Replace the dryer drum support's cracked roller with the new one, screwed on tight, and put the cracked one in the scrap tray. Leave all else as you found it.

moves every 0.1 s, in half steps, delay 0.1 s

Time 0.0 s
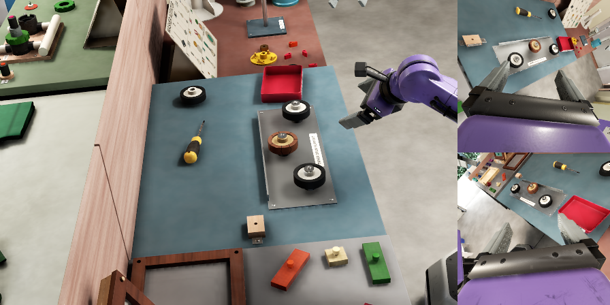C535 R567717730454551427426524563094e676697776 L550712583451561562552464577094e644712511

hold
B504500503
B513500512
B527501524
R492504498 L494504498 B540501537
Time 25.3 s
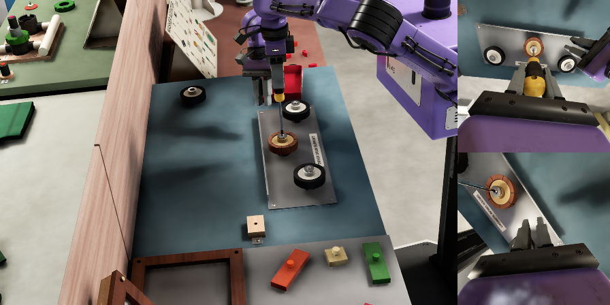C535 R501760670498594465410513541016e551696756 L512727642500600501502499600035e560660575

L500504500500500500500
hold
hold
L500502500500458500500e507492508
L500502500500416500500
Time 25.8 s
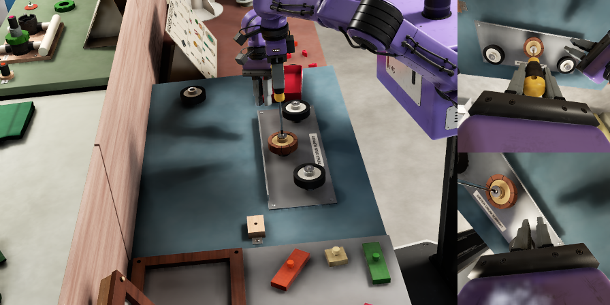C535 R501760670498594465410513541016e551696756 L512727642500600500501500600035e560660575

L500502500500382500500
L501502502500374500500
L500502500500372500500
L500502500500372500500e515484519
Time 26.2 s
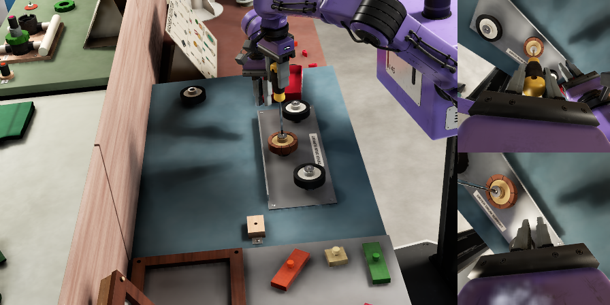C535 R501760670498594465410513541016e551696756 L512727642500600501439499579035e562658576

L500502500500372500500
L500502500499372498500
L500502500499372498500
L498502501499372498500e518484524
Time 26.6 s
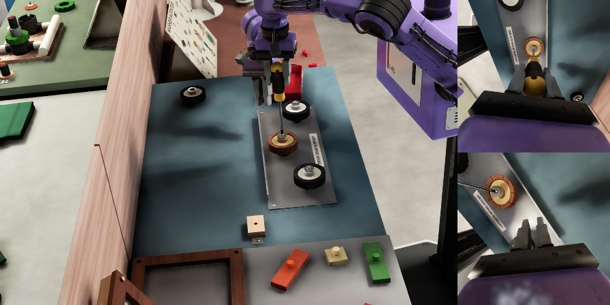C535 R501760670498594465410513541016e551696756 L512727642500600501401499516035e565655579

L500502500500372500500
L500502500500382500500
L500496500500430500500
L500488500500492500500
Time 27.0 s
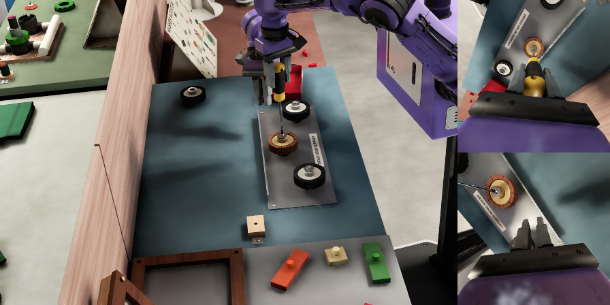C535 R501759670498594465410513541016e551696756 L512727642499600500416500446035e568652583

L500488500500560500500
L500490500500604500500
L502496499500630500500e482514480
L500498500500638500500
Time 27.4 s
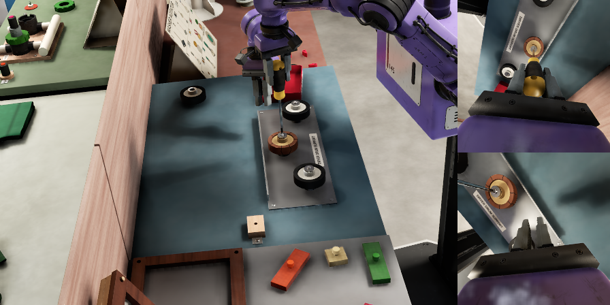C535 R501760670498594465410513541016e551696756 L512726642500600500403500476035e567653582

L500500500500640500500
L501500502500640500500
L500500500500638500500
L502498499500638500500e486514487
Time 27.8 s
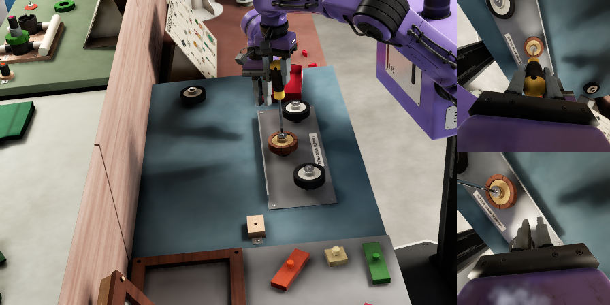C535 R501760670498594465410513541016e551696756 L512726642500600500417500556035e564656578

L500500500500638500500
L500498500500640500500
L500500500500640500500
L499498498500640500500
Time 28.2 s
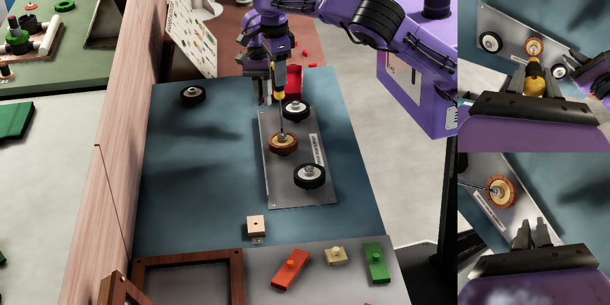C535 R501760670498594465410513541016e551696756 L512726642500600500484500599035e561658576

L502500499500640500500e491512491
L502498499500640500500
L503500501502640499500
L500498500502640499500
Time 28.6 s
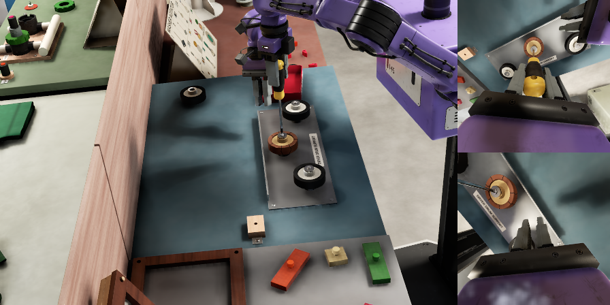C535 R501760670498594465410513541016e551696756 L512725642500600500563500578035e560661574

L499500498500640500500e494508497
L499500498500638500500
L500500500500638500500
L501498502500638500500
